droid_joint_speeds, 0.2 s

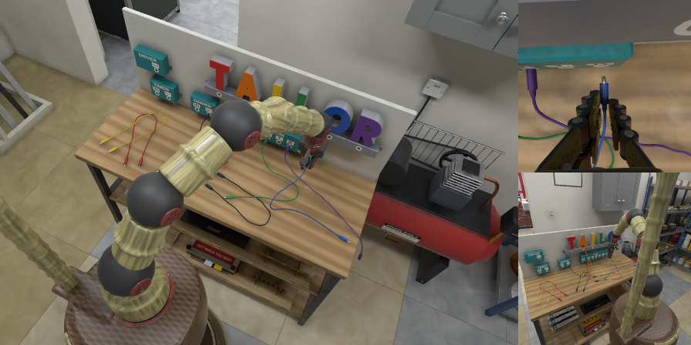R joints 23 30 30 70 7 40 -28, 710 -262 72, 20 -1 -98, 0 -100 1, 11. Torso joints 216. Base. Camera -144 -344 1164, 55 17 -82, 41 -91 9

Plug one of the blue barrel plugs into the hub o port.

[0.00, 0.01, 0.00, -0.01, 0.00, 0.01, 0.00, 1.00, 0.000, 0.000, 0.000, 0.00]
